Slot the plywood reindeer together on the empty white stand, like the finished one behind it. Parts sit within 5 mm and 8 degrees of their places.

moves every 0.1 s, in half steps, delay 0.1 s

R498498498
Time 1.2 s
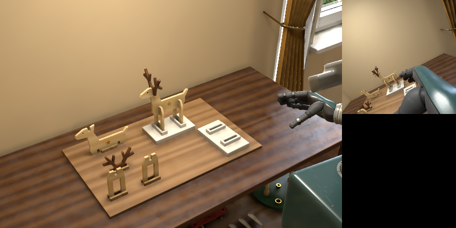C535 R586692528406532494488484598096t515488623i521606624m504606625r487607622l472604602e670734454

R498494498
R498484498e500486498
R499470496e501470496
R499458496e502460498
R498450498e503456506
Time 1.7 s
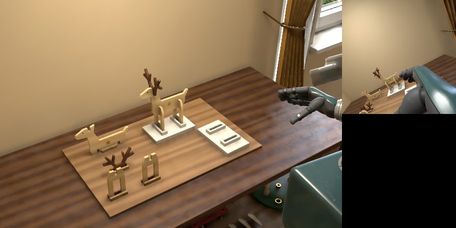C535 R586686528406532494488484598096t515488623i521606624m504606625r487607622l472604602e670728455

R500450498e503456506
R500456498e502458502
R499458496e500460498
R499460496e500460498
R498460498e500460498
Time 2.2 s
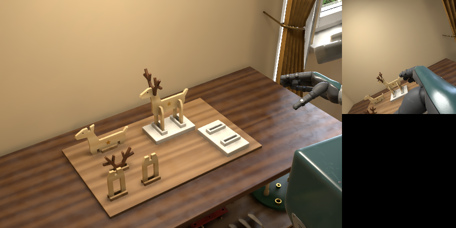C535 R586673528406532494488484598096t515488623i521606624m504606625r487607622l472604602e670717456

R498460498e500458498
R498460498e501458496
R499458496e500458498
R499458496e500460498
R498466498e501462492
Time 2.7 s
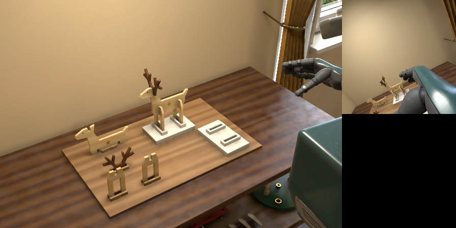C535 R586662528406532494488484598096t515488623i521606624m504606625r487607622l472604602e670705456

R498480498e500472488
hold
hold
hold
hold
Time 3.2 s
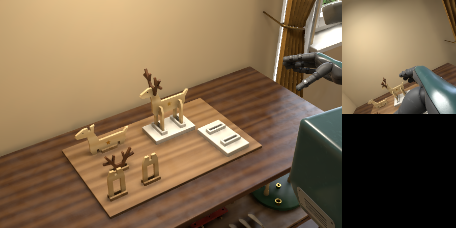C535 R586660528406532494488485598096t515488623i521606624m504606625r487607622l472604602e670702454

hold
B501502503
B506508514
B514516530
B520525546
B525532558
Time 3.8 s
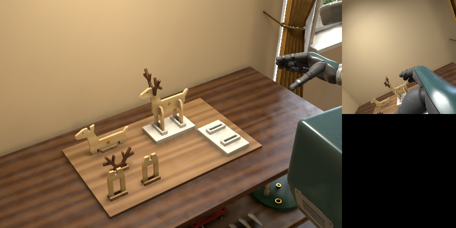C535 R574659528406532488482484597096t515488623i521606624m504606625r487607622l472604602e657702462

B528537566
B529539568
B527537565
B524533558
B520526548
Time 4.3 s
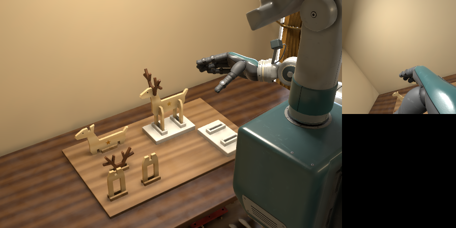C535 R517660523412532465459485590096t515488623i521606624m504606625r487607622l472604602e616702478

B514518534
B507509517
hold
hold
hold
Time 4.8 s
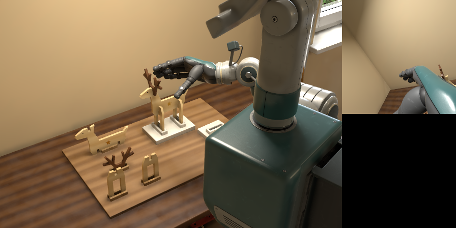C535 R499660517415532458452484586096t515488623i521606624m504606625r487607622l472604602e606702481

hold
hold
hold
hold
hold
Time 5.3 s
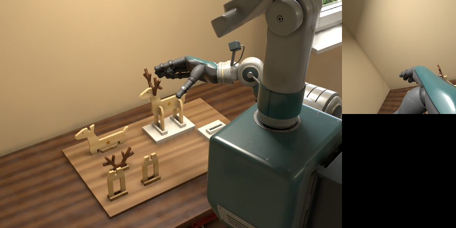C535 R499660518415532458452484586096t515488623i521606624m504606625r487607622l472604602e605702481

hold
R499496496498500502500
R497490492491498505500e502498500
R496484487484496510500e504498503
R494476485476494515500e504498503
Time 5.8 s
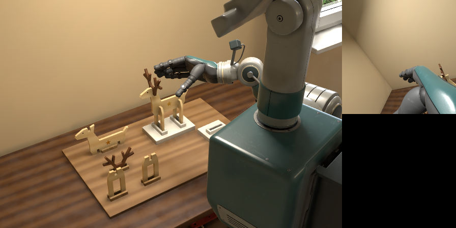C535 R499658516415526455451488586096t515488623i521606624m504606625r487607622l472604602e605702481

R494468483465492519500e504496503
R497460481456490524500e506494503
R498452484450486527500e506496503
R502446488439484530500e505494505
R505442495429482532500e505494505
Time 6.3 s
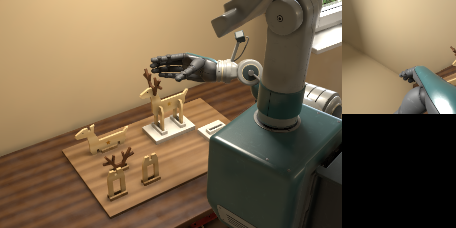C535 R498645513419483444442513580096t515488623i521606624m504606625r487607622l472604602e606700483

R510440503421480533500e505496505
R514440514415478533500e505494507
R518444527406476533500e505494507
R521452541400472535500e505494505
R521462555394470534500e503494505
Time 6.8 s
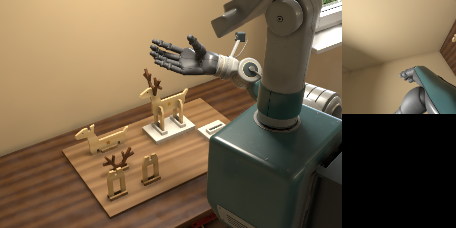C535 R503627521445421473419543539096t515488623i521606624m504606625r487607622l472604602e608698485

R521476566390468533500e503494505
R518494573386466533500e505494505
R513514579382466534500e505494507
R507532580380466534500
R499550577380466532500
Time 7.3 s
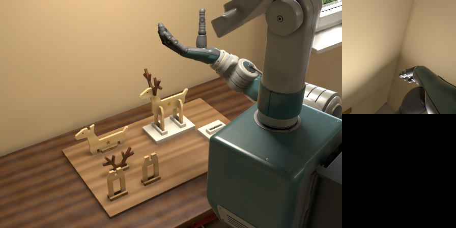C535 R508628545469422555406517471096t515488623i521606624m504606625r487607622l472604602e610696487

R495564566382468532500
R492578555382472532500
R488586541385474530500
R486590526391478529500
R484590514395482528500
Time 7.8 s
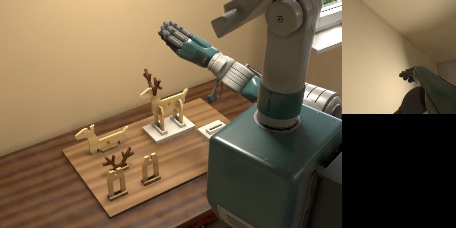C535 R506653561462501592421448468096t515488623i521606624m504606625r487607622l472604602e611694489

R484588502400484524500
R485580490406488521500
R486572482413492518500
R487564476421494515500e509486509
R489554474432494511500e513482510
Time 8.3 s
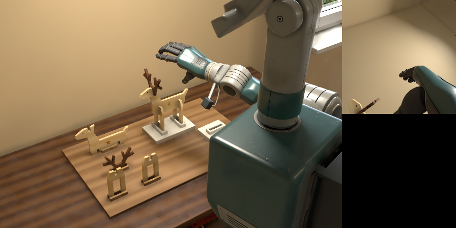C535 R501678558447561559436426519096t515488623i521606624m504606625r487607622l472604602e612692490

R493544475442496508500e509488507
R495536475451498507500e505492505
R495526479461500505500e505494505
R496518483473500504500e505494505
R498510488484500502500
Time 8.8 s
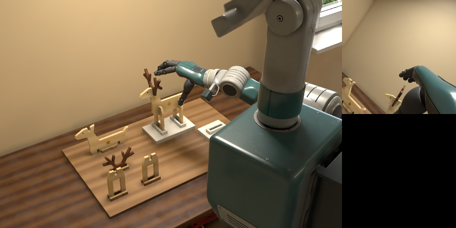C535 R499688551441576528440436549096t515488623i521606624m504606625r487607622l472604602e613691491

hold
R501498496
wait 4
R501498494
R501496494
hold
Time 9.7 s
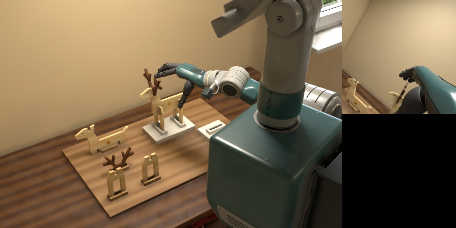C535 R500688551442577526440438551096t515488623i521606624m504606625r487607622l472604602e613691491

hold
hold
R496518483490500501500t500504501i500497501m500496500r500496500l500497502
R492536471478500501500t500509501i500491501m500491500r500491500l500493504
R489546464469502502500t500511501i500489501m500488500r500488500l500491504
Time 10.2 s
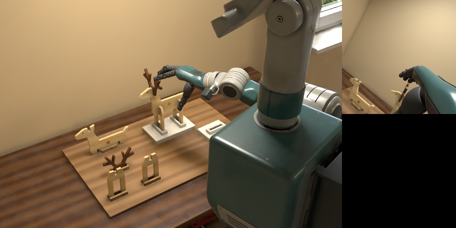C535 R499692547441579519440442555094t515493624i521601626m504602625r488602622l472601604e612693490

R487546466465502501500t500513500i500488500m500488500r500488500l501491504
R487548466462502501500t500512500i500489500m500488500r500488500l501492503
R489548466462502501500t500504500i500499500m500499500r500495500l500495502
R491548464464502501500t500514500i500493500m500495500r500496500l500495501
R491550464462502501500t500502500i500497500
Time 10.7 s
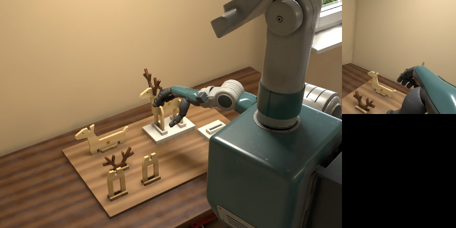C535 R495705537440580493443464574065t515509625i521588626m504589625r488587622l472589609e609698486

R491550464462502501500t500509500i500496500m500496500r500498500
R491548466464502501500t500496500
R491548466464502501500
R489548464464502501500
R484546468469502502500
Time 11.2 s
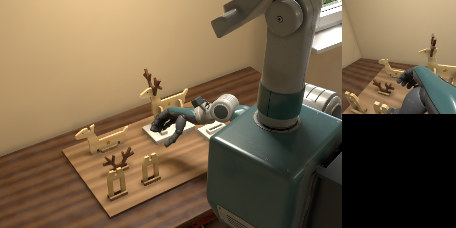C535 R492719527439571466445492583060t515510625i521584626m504585625r488586622l473587609e606702482

R484538473478500501500
R488520482488500500500
hold
R501500496
hold
hold
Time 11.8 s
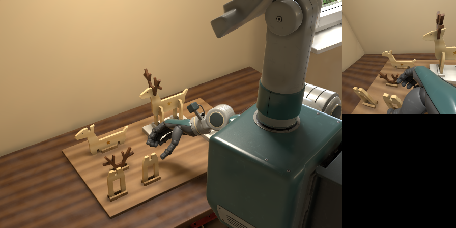C535 R490724524438567459445500584061t515509625i521584626m504585625r488586622l473587609e604703480

hold
R484516486t500505500i500495500m500494500r500494500l500494500
R467532475500500498500t500510500i500490500m500489500r500489500l500488500
R465534473t500511500i500489500m500488500r500488500l500488500
R471528478t500511500i500494500m500493500r500495500l500495500
R486516488t500503500i500494500m500495500r500495500l500496500
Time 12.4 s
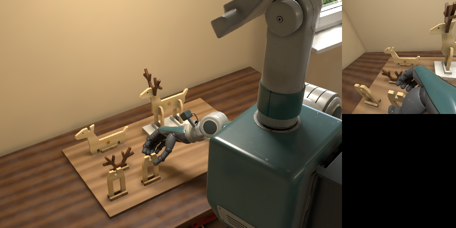C535 R484730519439568459445501583040t515519625i521574626m504574625r488574622l473575609e598707477

R497504494t500503500m500497500r500496500
Rt500503499i500496499
Rt501512497i500493498m500496499
Rt501508500i500494500m500493500
Rt501512500i501495500m500493500
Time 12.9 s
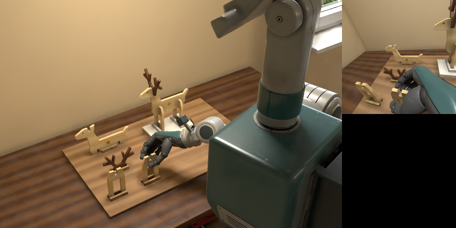C535 R483732518439568459445501584022t516529623i521565624m504568625r488570622l472572609e598707476

Rt501511500i501495500m500493500
Rt501512499i500494500m500492499
Rt501508499i500494500m500492498
Rt501509498i499494499m500491497
Rt501513495i499492498m500490496
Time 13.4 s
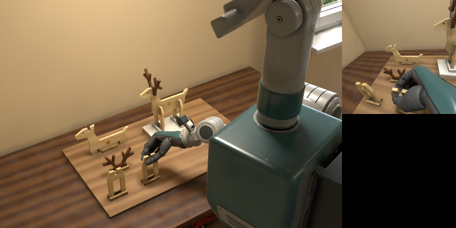C535 R483732518439568459445501584004t517539624i522559626m504559625r488570622l472572609e598707476

Rt501517494i499492498
Rt500518493
R500500498t500520492
Rt500521492
hold
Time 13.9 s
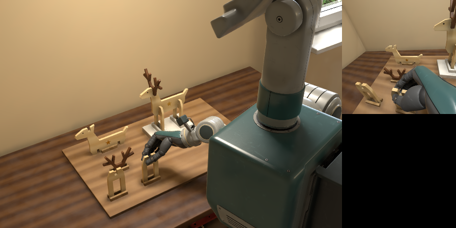C535 R483732519439567459445501584003t516541624i521559626m503558626r488570622l472572609e598707476

hold
R501488496
R501472496
R500462498
R500462498
R499474496
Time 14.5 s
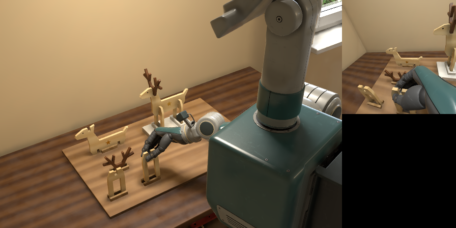C535 R483726519439568459445501584002t516542624i521560626m503559626r488570622l472572609e598707478

hold
hold
hold
R522490519
R545482543502500502500
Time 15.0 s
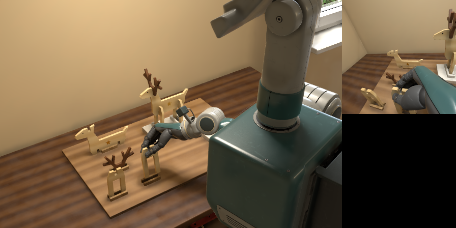C535 R484723520439568459445501584002t516542624i521560627m503559626r488570622l472572609e599706479

R562482559504498503500
R572488567503498505500e547464525
R573490573503498505500e542466520
R573492573503498505500
R573492573504498503500
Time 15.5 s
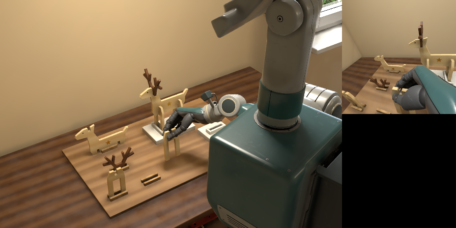C535 R503720539437566460444496583002t516542624i521560627m503559626r488570622l472572609e611696485

R573492573504500503500
R570492574505500505500
R570492574503498505500
R572492575504498503500
R572494575504498503500
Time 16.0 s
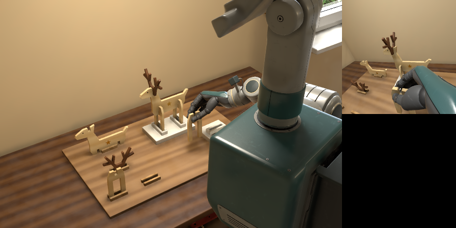C535 R523718560435565461443492582002t516542624i521560627m503559626r488570622l472572609e613691490

R571496572504498503500
R567500570504498503500
R553510556504500503500
R537516539
R518510519
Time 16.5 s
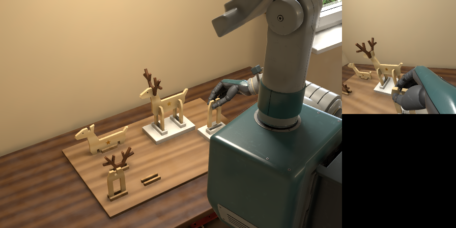C535 R539720578433564462442488581002t516542624i521560627m503558626r488570622l472572609e608688498

R506502503
hold
hold
R501504494502500500500
R501508494504500503500
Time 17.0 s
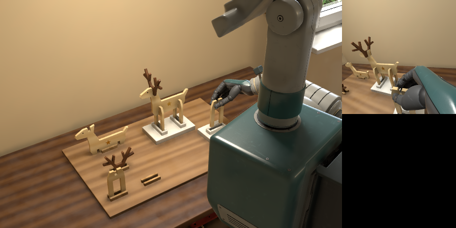C535 R540721578434565463442488581002t516542624i521560627m503559626r488570622l472572609e607688498

R501512494
R501512496
R501512496
R501514496
R501514496
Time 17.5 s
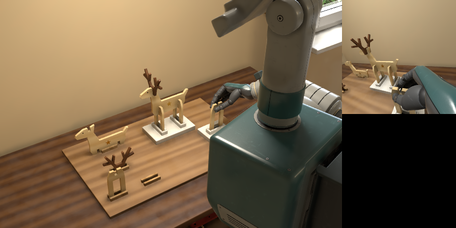C535 R540725578433564463443486581002t516542624i521560627m503559626r488570622l472572609e606690498

R498510498
R498506498
R501502496
hold
hold
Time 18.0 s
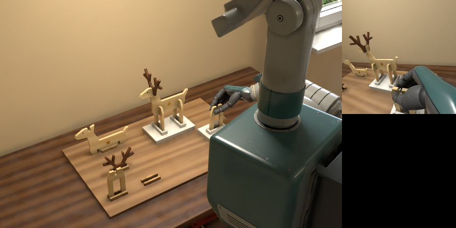C535 R540727578433564463443486581002t517542624i521560627m503559626r488570622l472572609e605690498

Rt498503498i500493498m501493497
Rt499501499i500498499m500497499
Rt500501500i500501500m500501500r500501500l500501500
Rt500501500i500503500m500502500r500502500l500502500
R501498496t500500499i500503500m500503500r500503500l500503500
R501494496t500498500i500502500m500503500r500503500l500503500
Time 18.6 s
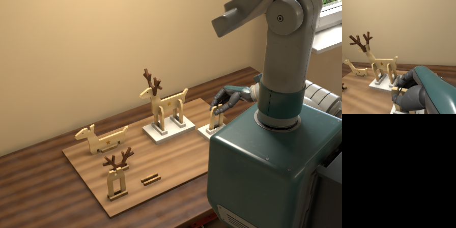C535 R540727578433564463443486581006t517540625i521562626m503560626r488571622l472573609e605690498

R499478496t499493500i500504500m500505500r500505500l500505500
R489462488t499487500i500508499m500509499r500510500l501507500
R462464466500502500500t499487500m501509500r500509500l501507500
R433476442498502500500i500503499m501504500r500504500l500505500
R417484428496500497500r500499500l499501500e514514474
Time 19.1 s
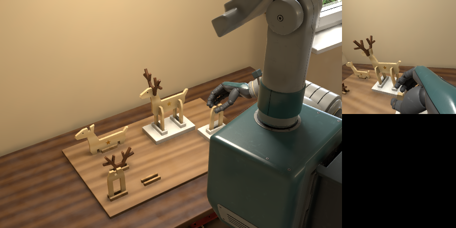C535 R534721574433565464443487581029t516527624i521570625m504571625r488582622l473583609e609692494

R415486426496500497500m500499500r500497500l499499500e511510479
R417490426496502499500r500496500l500497500e504510482
R418492424496502499500r500496500l500496500
R420492422496500497500r500496500l500496500
R420494422496500497500r500496500l500496500
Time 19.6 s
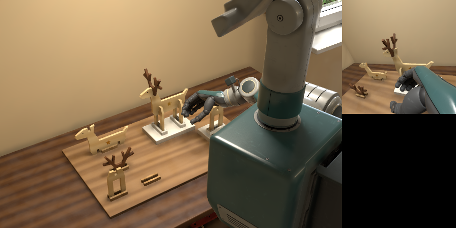C535 R511719554434565462444491582030t515525624i521570625m504570625r488577622l472579609e610694489

R422496422496502497500r500495500l500496500
R422496421496502497500r500495500l500496500
R424496421496502497500r500496500l500496500
R424500419496500497500
R424502419496500497500
